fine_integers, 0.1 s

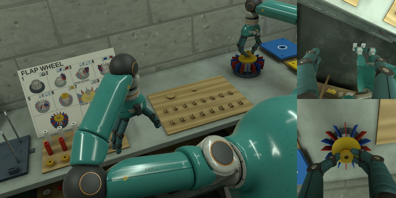R 533 -467 114, 3 0 -100, 40 92 2, 23, tips 0 -22 145, 12 18 146, -12 19 146. L 311 318 208, 0 0 -100, 0 -100 0, 126, tips 0 75 145, 12 -74 147, -12 -74 147. Base. Camera -270 594 777, 71 -41 -57, -57 -81 -13
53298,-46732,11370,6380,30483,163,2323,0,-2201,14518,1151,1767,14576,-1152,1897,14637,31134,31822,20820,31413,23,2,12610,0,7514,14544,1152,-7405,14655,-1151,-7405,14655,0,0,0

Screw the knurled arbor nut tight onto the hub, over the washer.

53267,-46590,11267,13280,28197,135,831,0,-559,13934,1152,942,14302,-1152,855,14249,31121,31876,20842,31409,23,8,12610,0,7514,14544,1151,-7405,14655,-1152,-7405,14655,22,14,2
